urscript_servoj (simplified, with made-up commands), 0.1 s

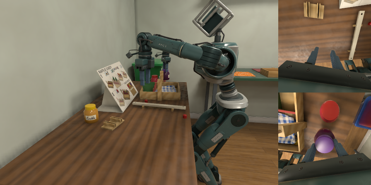R joints 98 77 -89 111 95 -97 8, 395 -378 949, 1 1 -100, 43 -90 -1, 56. L joints 126 72 -110 95 102 -103 3, 424 426 1030, 2 0 -100, -34 -94 -1, 40. Torso joints 326. Base. Camera 245 1287 1248, 23 -93 -30, -97 -23 -3
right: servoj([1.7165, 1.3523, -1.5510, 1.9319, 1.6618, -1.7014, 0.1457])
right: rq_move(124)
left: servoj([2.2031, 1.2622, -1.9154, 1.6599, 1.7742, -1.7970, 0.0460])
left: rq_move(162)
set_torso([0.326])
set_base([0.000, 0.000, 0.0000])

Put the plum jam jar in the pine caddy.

right: servoj([1.8614, 1.2714, -1.5575, 1.8761, 1.7440, -1.8085, 0.1710])
right: rq_move(147)
left: servoj([2.2578, 1.2567, -1.9813, 1.6603, 1.7899, -1.7814, 0.0423])
